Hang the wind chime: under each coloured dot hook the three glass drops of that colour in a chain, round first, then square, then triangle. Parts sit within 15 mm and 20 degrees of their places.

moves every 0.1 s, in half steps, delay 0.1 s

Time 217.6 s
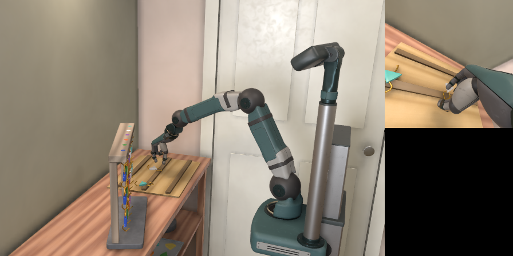C517 R471680700503600495421506561021t515522624i516572625m506543574e561593639

R515514522536458494500
R514516522539458493500
R512516519535462491500
R509514516530470494500
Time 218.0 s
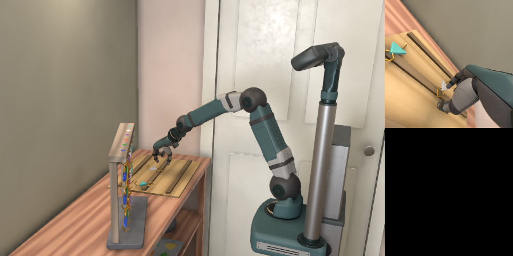C517 R474683705505597522407497536023t515520624i515573625m506543574e562593639

R508510513521480495500
R506508508514488496500
R503504503507494498500
hold
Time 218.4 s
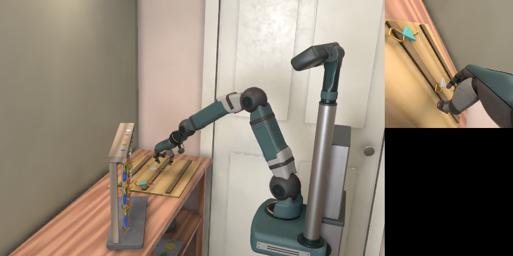C517 R475685708505593536403496522023t515520624i515573625m506543574e563592639

R500500500
R500500500500500500500
hold
R500508500
R500518500
R500528500
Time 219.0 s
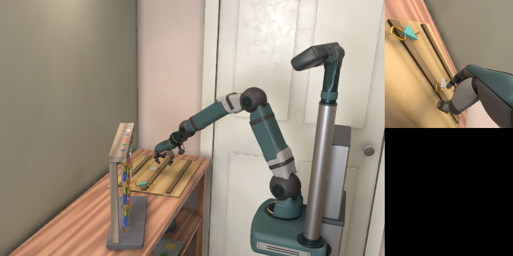C517 R475686708505593537402496522023t515520624i515573625m506543574e563592639

R499532502
R497528508
R490520516
R486510523500502500500
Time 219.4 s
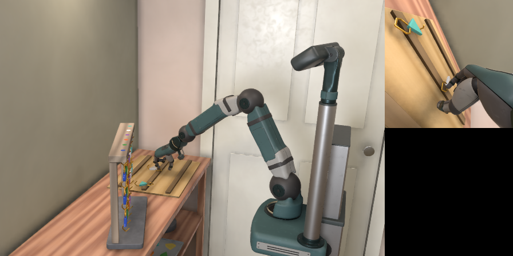C517 R475691709505593537402496522023t515520624i515573625m506543574e560594641

R482504526
R483500524
R485500518
R492500510
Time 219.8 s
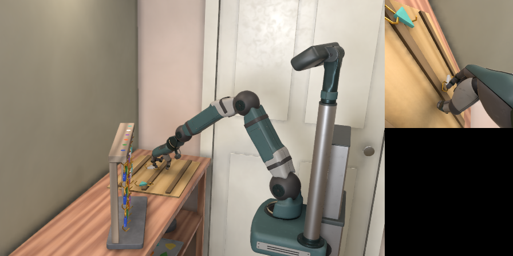C517 R472693714505593537403497523023t515520624i515573625m506543574e557597644

R497500503
hold
hold
R501492498t500501500i500499500
R501482498t500505500i500496500m500500499
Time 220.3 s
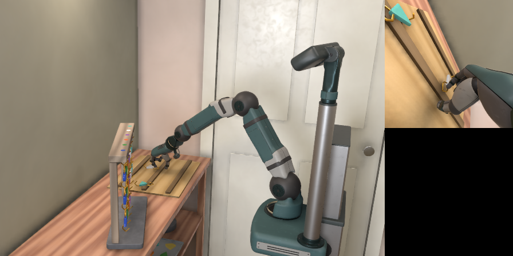C517 R471692714505593537403497523023t515520624i515573625m506543574e556598645

R498472499m500500497
R489470500498500499500t499500500i499500500m500501500
R474480501496502501500
R461496503494502500500t500497500i500502500m500500502
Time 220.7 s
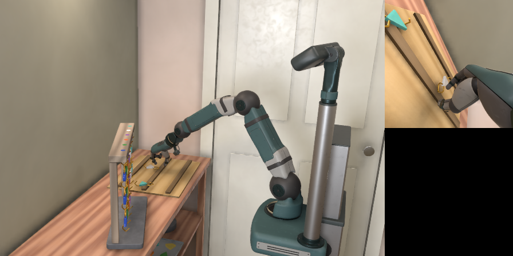C517 R470688714505593536403497523018t515524624i515570625m506543572e557597644

R454508505494502500500t500499500
R456512505494502500500
R466518505
R478524507498502499500
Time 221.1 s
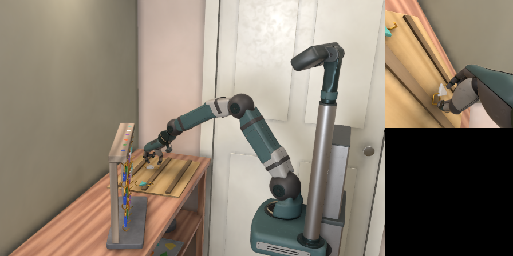C517 R462688715506595532403498524021t515522624i516572625m506543574e552601647

R489526507
R497522508t500505500i499495500
R501516504
R501510503i500495500
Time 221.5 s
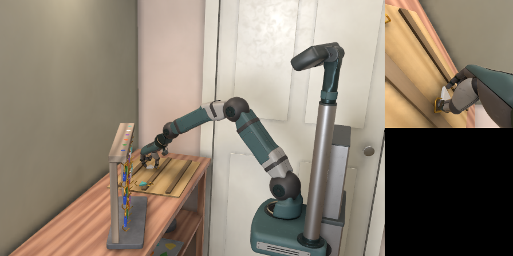C517 R459693716507595531403499525020t515522624i515572625m506543574e548605649

Rt500504500i500494500
Rt500502499i500496499
Rt500503499i500496499m500500498
Ri501496499m500500497
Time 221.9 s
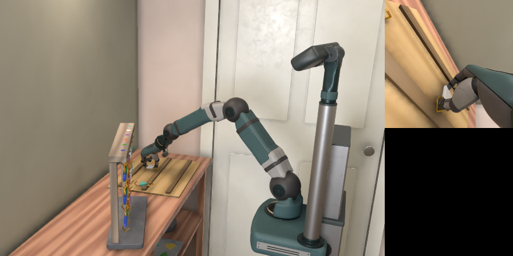C517 R459694717506595531403498525016t515525624i515568626m506543574e548605649

hold
Rm500500497
R500498500
R500488500498502499500
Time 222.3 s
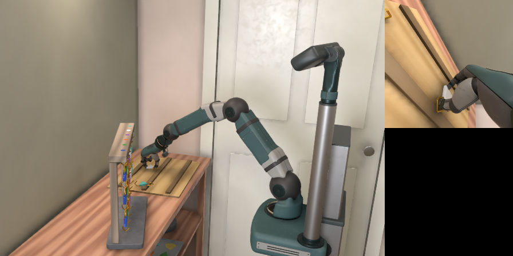C517 R459694717506595531403498525015t515525624i515568626m506543570e548605649

R501476496497504501500
R503460486490512505500i500497499m500501499
R506450472481520506500
R508452460471532509500
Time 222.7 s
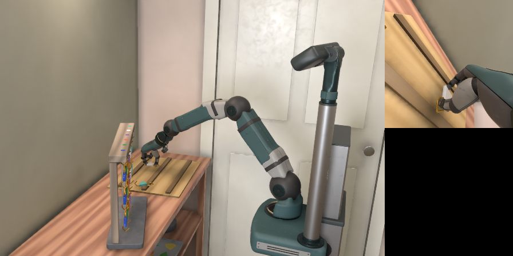C517 R459689715506596526405498531016t515525624i515568625m506544569e550603648

R510460448464542513500
R513470434457552514500
R516478425450560514500
R518484419449564514500
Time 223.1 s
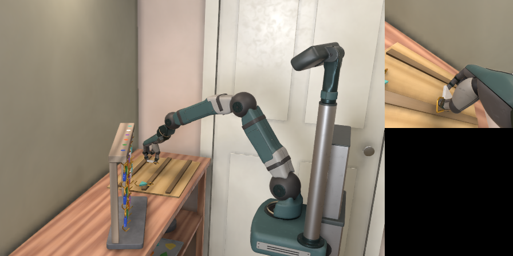C517 R461681702501600498419502559016t515525624i515568625m506544569e554598643

R517488415449568512500
R516490408451568512500
R514490401452570510500
R513490392452570510500
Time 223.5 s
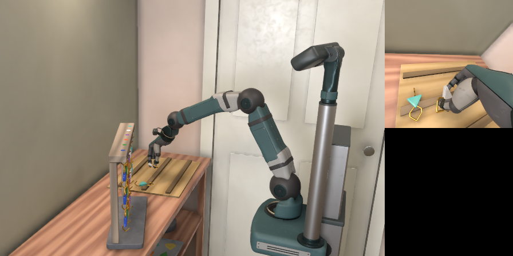C517 R464679683482593467454522586016t515525624i515568625m506544569e560593636

R509490384454570509500
R508490376454572509500
R509490374454572509500
R511492379456572510500t501504500
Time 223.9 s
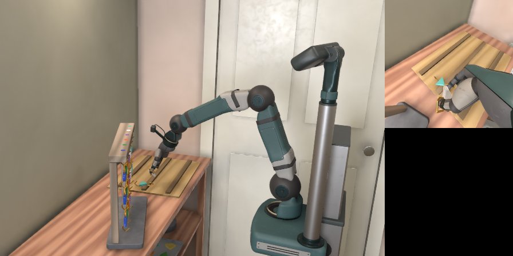C517 R466676659455577454496549587016t515525624i515568625m506544569e567588627

R514494384458572511500
R515494391459572509500
R515494397459572509500
R511496408461566507500
